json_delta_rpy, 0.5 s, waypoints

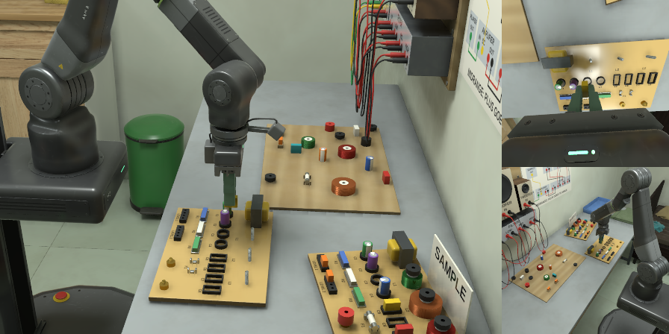R 455 -225 98, 0 1 -100, 2 -100 -1, 11. Base. Camera 565 -1333 735, -6 89 -46, 100 7 1

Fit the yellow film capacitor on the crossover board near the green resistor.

{"arm": {"position": {"x": -14.7, "y": -86.4, "z": -36.7}, "rotation": {"roll": -0.4, "pitch": 0.0, "yaw": -1.6}, "grip": 0.07}, "base": {"forward": -0.1, "left": 0.0, "turn_left": 0.0}}
